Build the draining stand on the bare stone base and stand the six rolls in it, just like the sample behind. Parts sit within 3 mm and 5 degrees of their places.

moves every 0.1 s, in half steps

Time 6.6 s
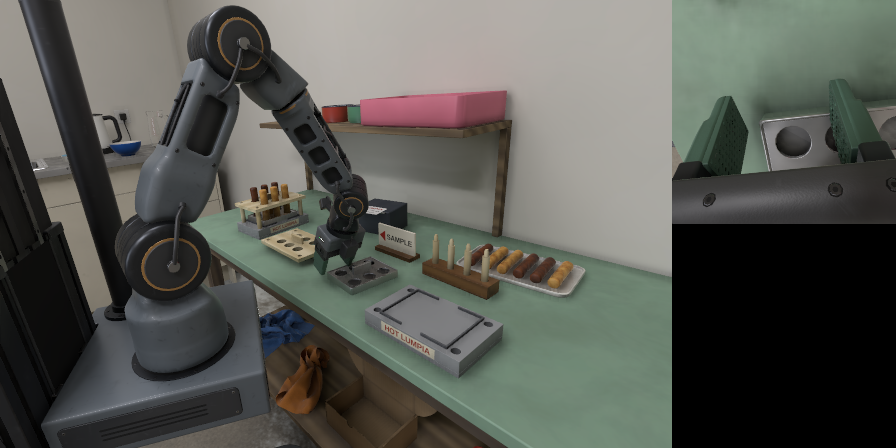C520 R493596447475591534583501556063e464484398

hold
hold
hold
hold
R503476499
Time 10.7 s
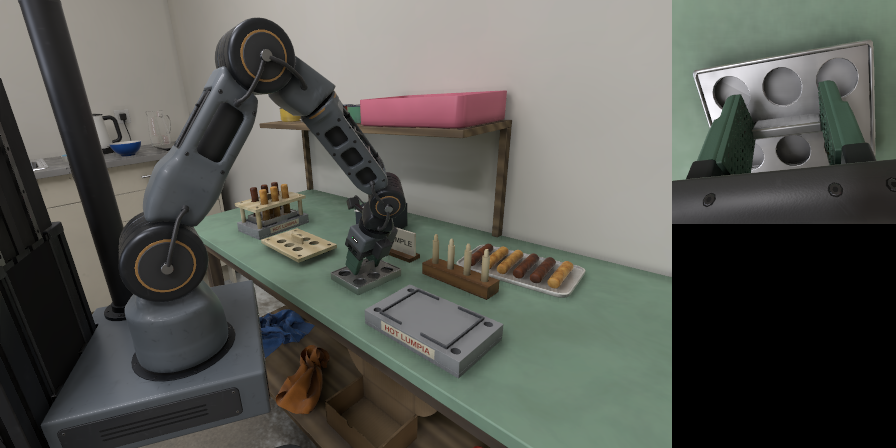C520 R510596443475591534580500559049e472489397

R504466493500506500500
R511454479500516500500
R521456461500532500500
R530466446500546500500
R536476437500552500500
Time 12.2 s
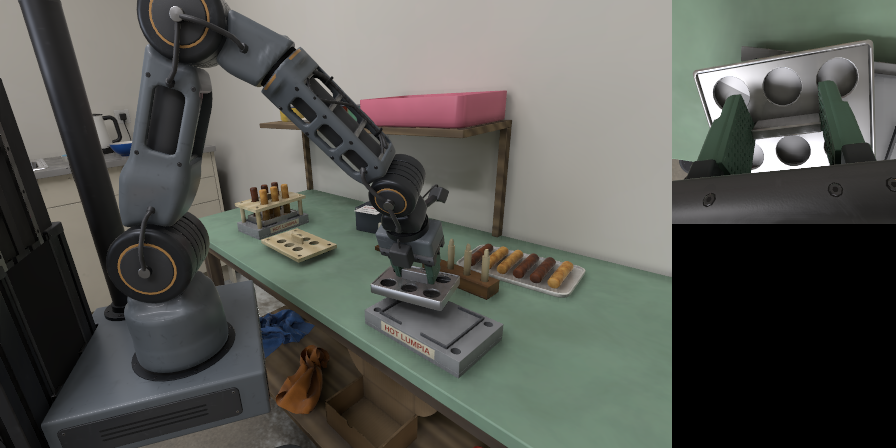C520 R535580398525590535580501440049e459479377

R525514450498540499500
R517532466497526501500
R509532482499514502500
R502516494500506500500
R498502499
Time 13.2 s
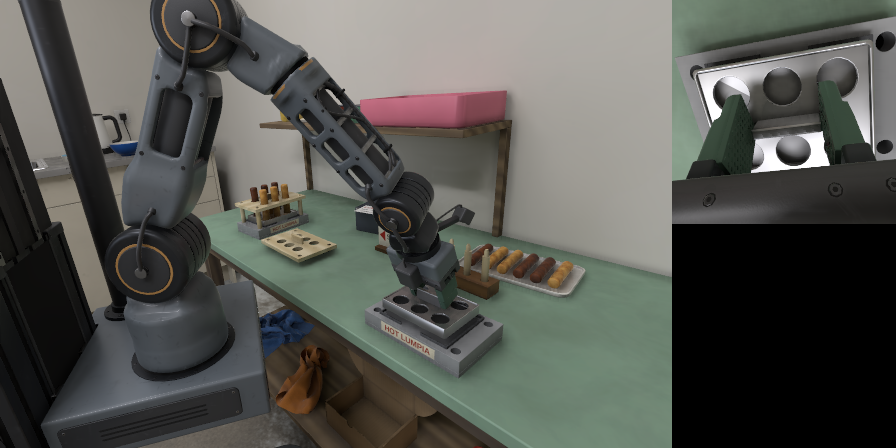C520 R539586390530591528565502424049e464481376

R502506497
hold
R503502499
R504500501
R503502499501500498500
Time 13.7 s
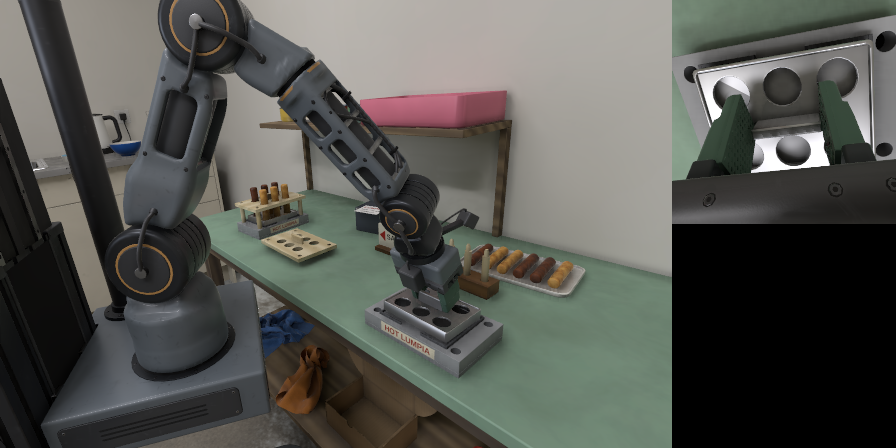C520 R540587390528592527565503424049e465482376

hold
R500504500501500496500
R500506500499500494500
R498506499
R498504499499500497500
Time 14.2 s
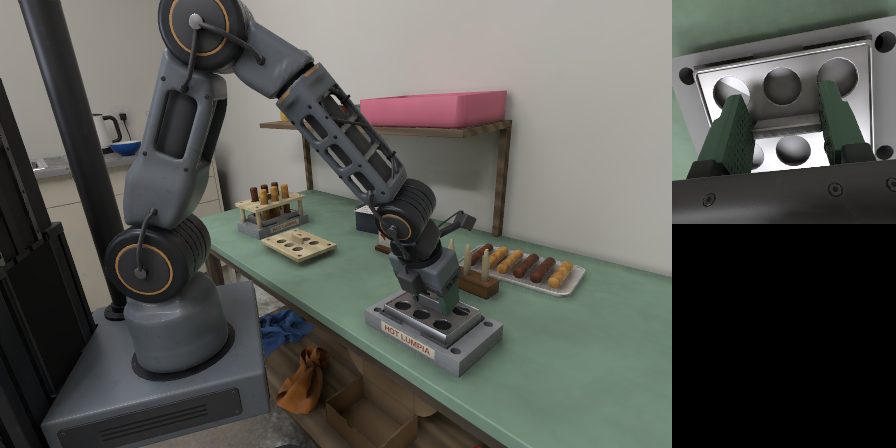C520 R540588390531591528565501424049e465482376

hold
hold
hold
R500500500500500500500
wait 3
R500500500500500500510
R500500500500500500509
hold
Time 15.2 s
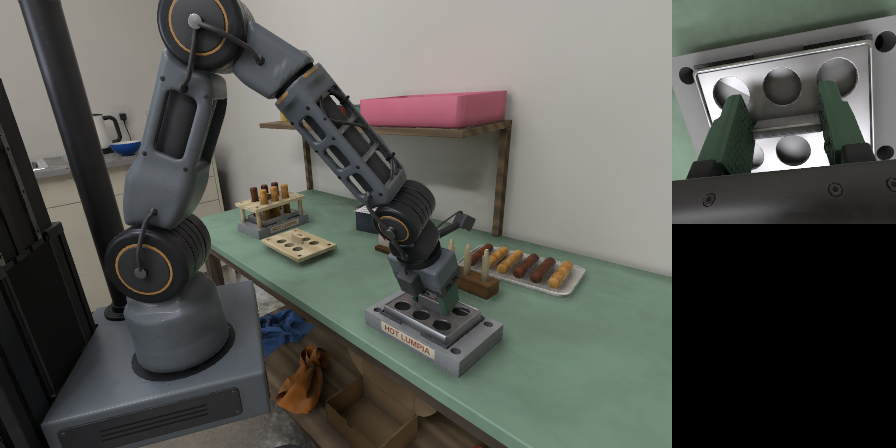C520 R539588389532591528565501424054e465481376

hold
hold
hold
R502490501
R502466504
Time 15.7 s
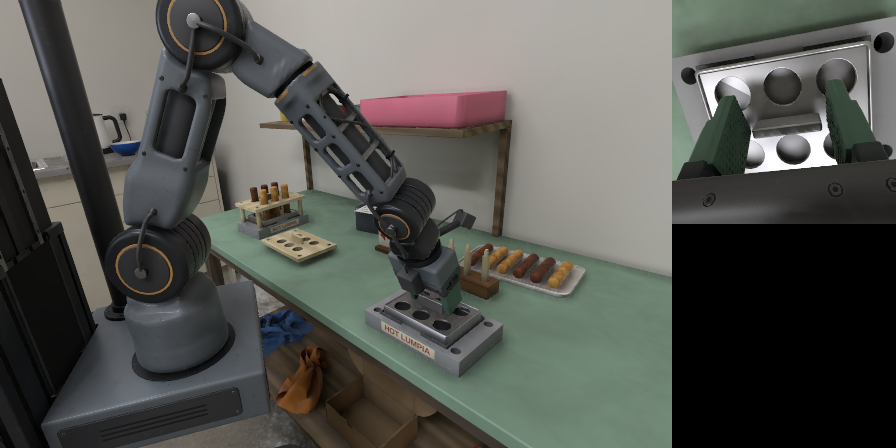C520 R540587390532591528565501424058e465481376

R507446519
R518446545501500498500
R530460572501500498478
R539476597501500498500
R545490610
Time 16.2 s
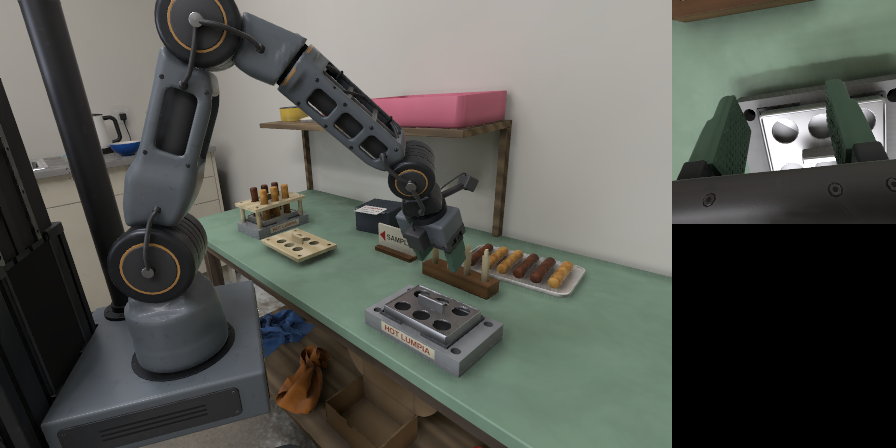C520 R547576407533590528565500424056e462480380

R546498616502500497500
R543500609
R535502589502500497500
R525502561
R512500529
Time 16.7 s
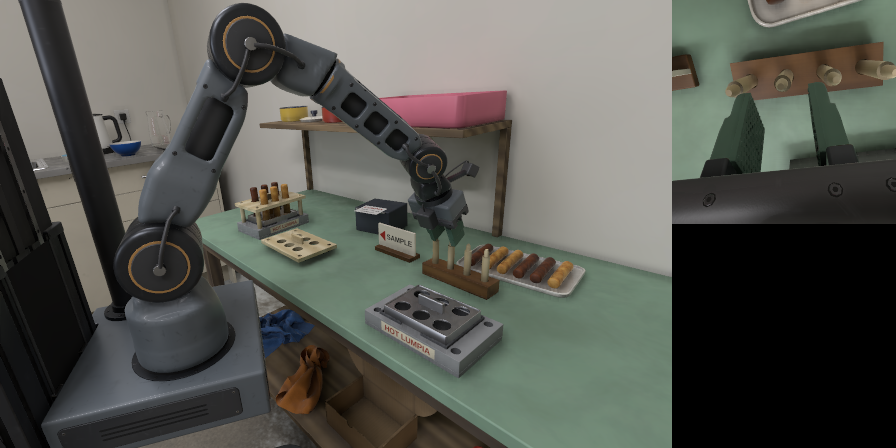C520 R556576430535589529564500424036e471486390

hold
hold
hold
hold
R498520496500500500490
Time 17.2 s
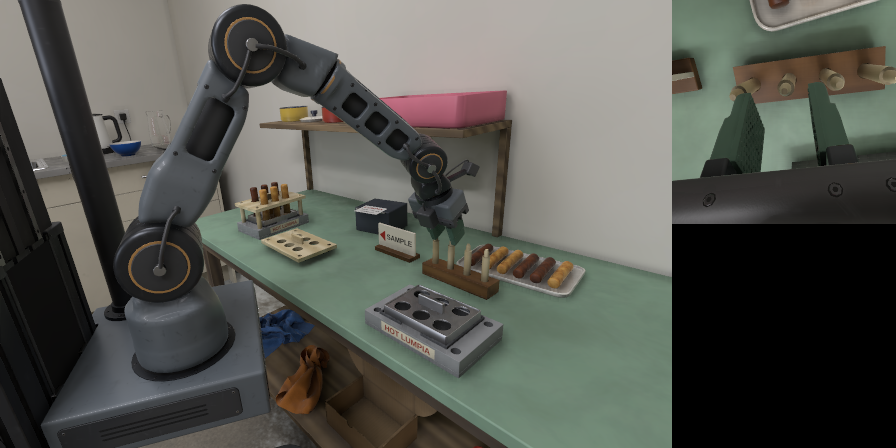C520 R556576431535589529565500424036e472486390

R496538495
R508546505
R522542517
R525534521
R518524516
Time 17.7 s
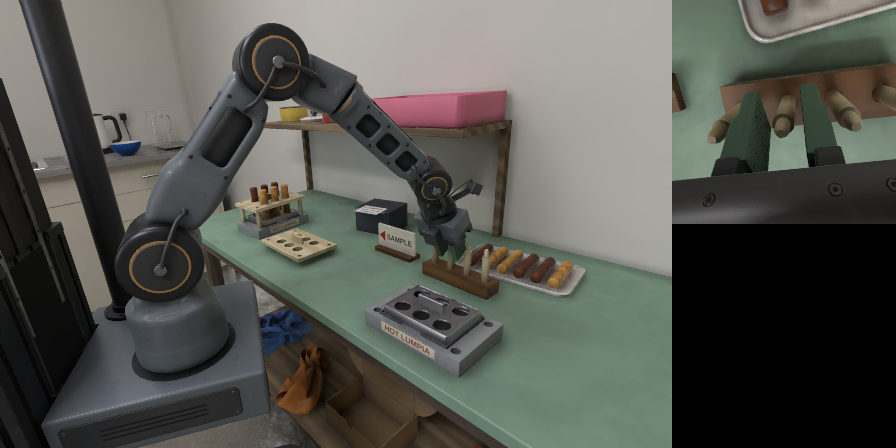C520 R559587433534589529565500424026e478491393

R509510508
hold
hold
R500500500
R500500500503500499474
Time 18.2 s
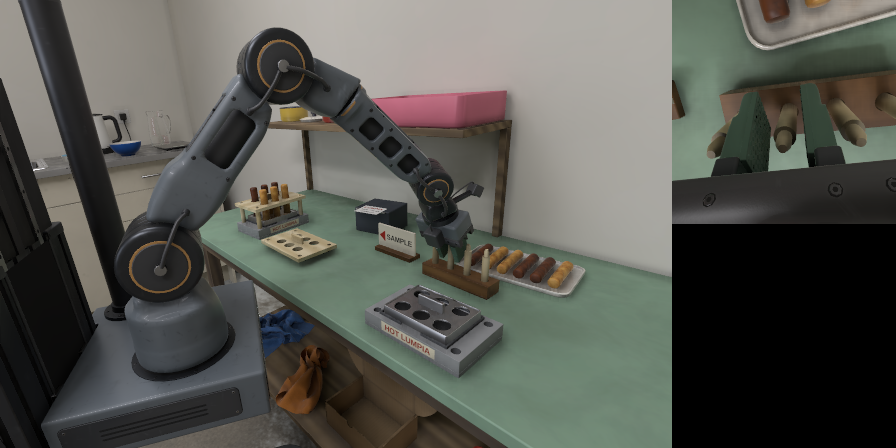C520 R560588434535589529565500424026e480493394

R500500500
R501500498500500500500
hold
hold
hold
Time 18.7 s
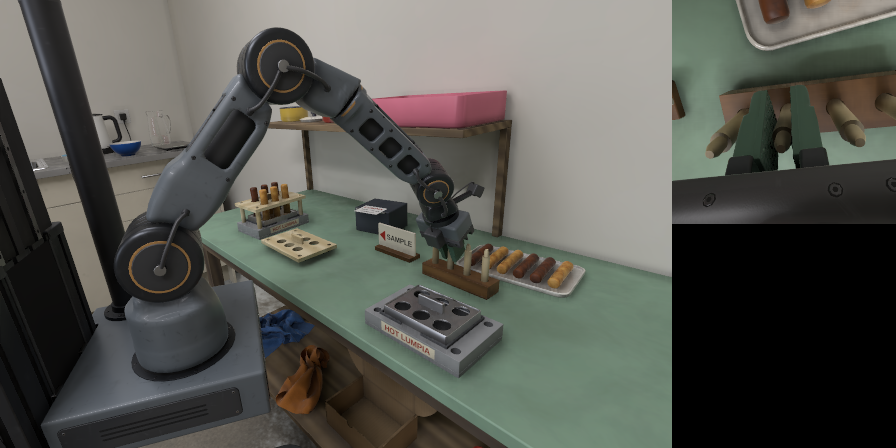C520 R560588434535589530565501424013e480493394

hold
hold
R500496500
R500476500
R497454501
R493440496499498502500
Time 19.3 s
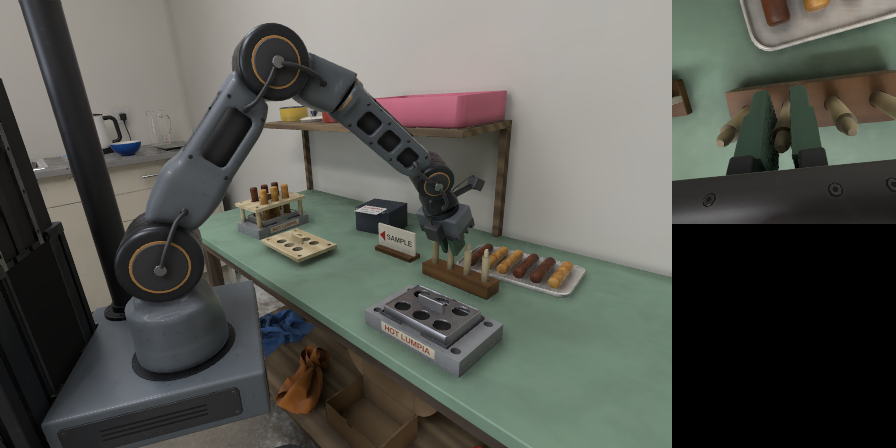C520 R560583434535589530564501424013e478491393

R488440490499496502500
R468452472500490500500
R444466454500484500500
R426482438500480500500
R419498430500476500500
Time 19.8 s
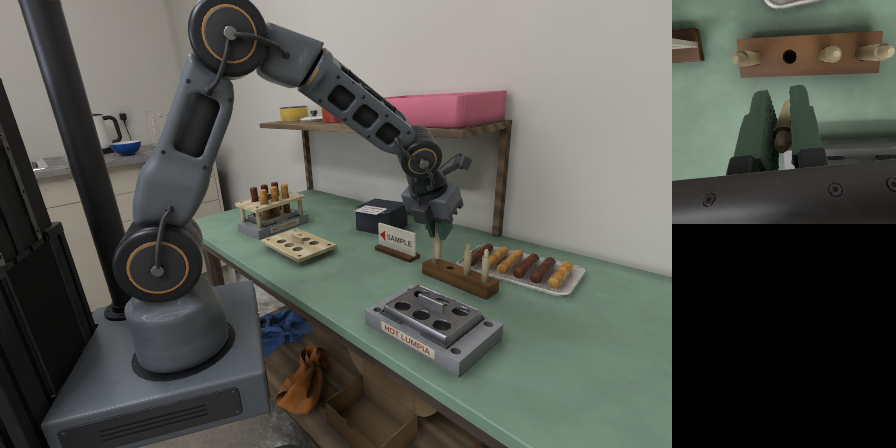C520 R549572425531589533573500431013e465482386

R423514435500476500500
R433524445500480500500
R456536464499488502500
R479542481499494502500
R493530493
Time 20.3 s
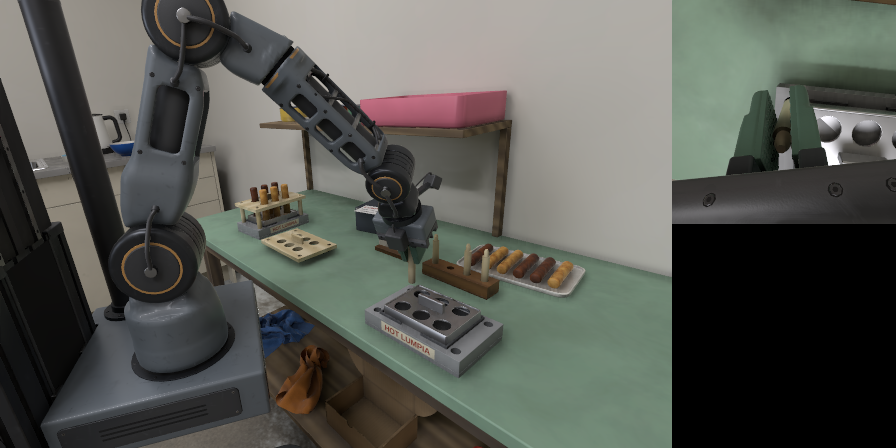C520 R534579413526589538582500443013e458479381

R497512498
hold
hold
hold
R500504500
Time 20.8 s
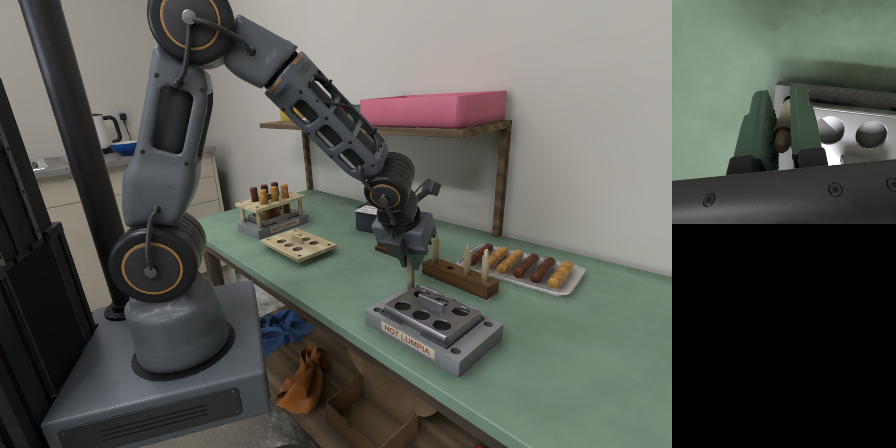C520 R534580412526589538582500443013e459479381

R501508503
R501512503
R502512501
R500512500
R500510500
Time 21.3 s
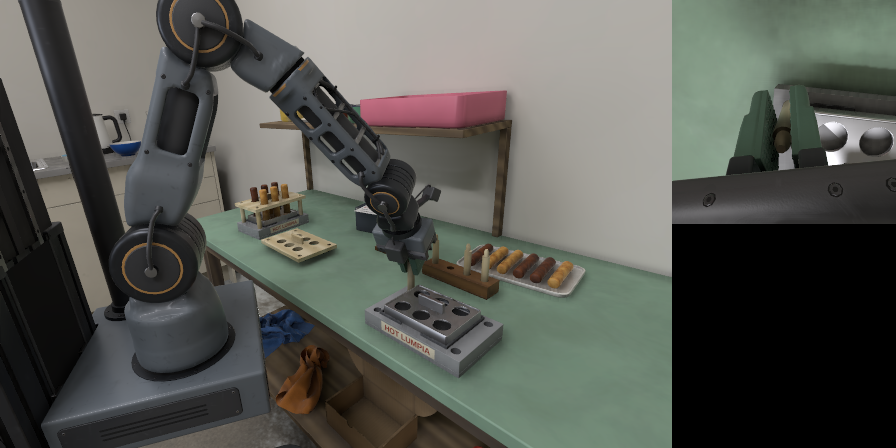C520 R534583413526589538582500443013e461480381

R500510500
R500510500
R500512500
R500512500499500502500
R500512500
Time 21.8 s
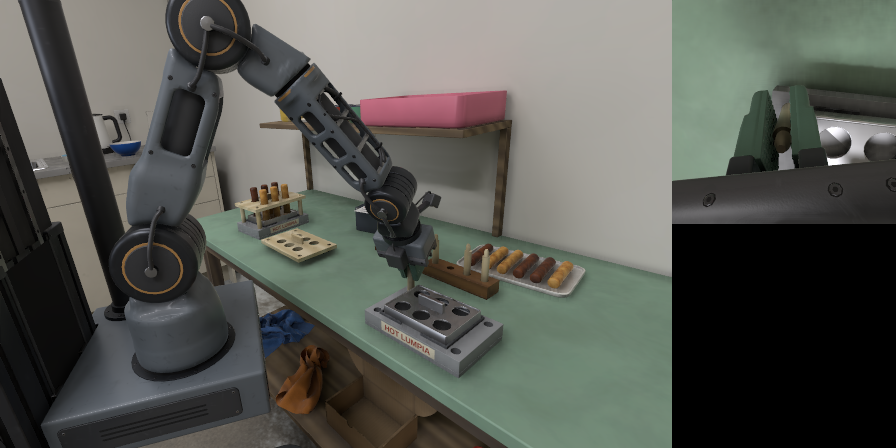C520 R534586413525589537582500443013e463481382

R500508500
R500506500
hold
hold
R500500500
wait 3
R500500500500500500513
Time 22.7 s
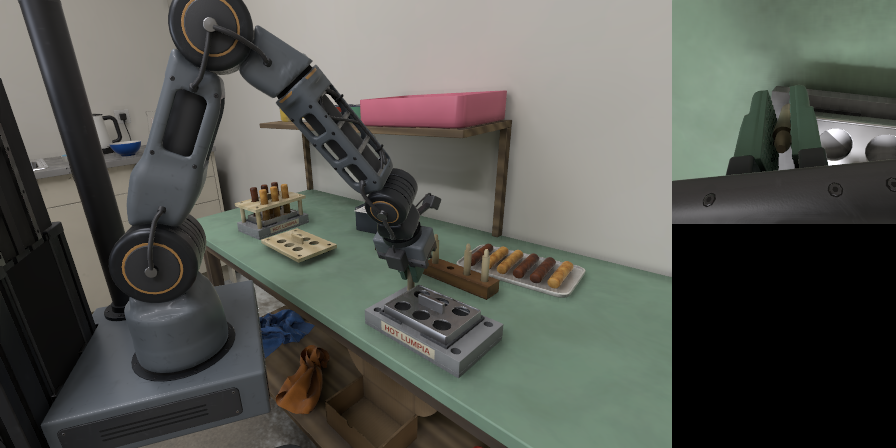C520 R534587413525589537582500443013e464481382

hold
hold
hold
hold
hold
